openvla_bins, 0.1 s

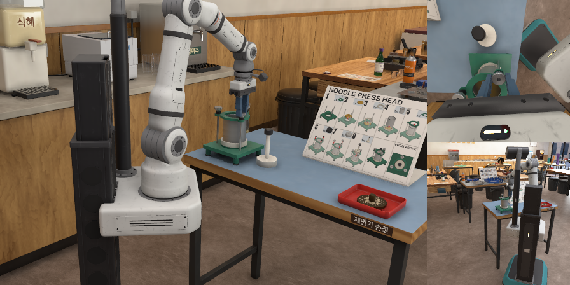R 103 -111 1797, -3 95 32, -58 24 -77, 29. Base. Camera 656, 3 -95 -32

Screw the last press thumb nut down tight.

128 128 128 126 170 143 0 128 128 128
